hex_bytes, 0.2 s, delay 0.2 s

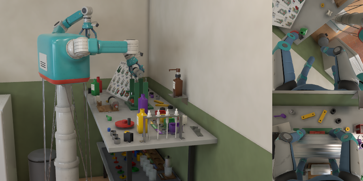R 15 401 2512, 47 88 10, -44 33 -83, 74, tips 0 -46 123, 44 0 123, 0 42 123, -40 0 123. L -376 170 2749, 0 100 0, 36 0 -93, 26, tips 0 20 123, 65 0 123, 0 -20 123, -66 0 123. Base. Camera 646, 0 21 98, 100 0 0

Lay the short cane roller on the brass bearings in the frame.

76E89696F8008008008808008008007FF80D7FF800800800800800800800800800800800800CB4800800800800800800800800800800800800800800800
